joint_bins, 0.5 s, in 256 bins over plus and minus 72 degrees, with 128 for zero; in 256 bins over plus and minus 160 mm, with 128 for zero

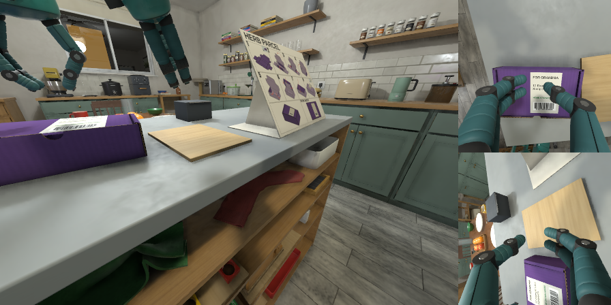R joints 126 32 -82 102 67 -96 -98, 531 28 283, 65 -16 -74, -75 -30 -59, 30, tips 0 -24 145, 12 23 146, -12 23 147. L joints 116 72 -81 98 -83 89 -17, 544 245 265, 14 8 -99, 37 -93 -2, 27, tips 0 23 146, 12 -21 147, -12 -21 146. Torso joints 430. Base. Camera 194 -16 251, 91 -16 -38, -17 -98 0

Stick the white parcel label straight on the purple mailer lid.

128 128 128 128 128 128 128 60 128 128 128 128 128 128 128 128 128 129 143 132 147 119 124 104 53 128 127 128 128 128 128 128 128 128 128 128 128 128
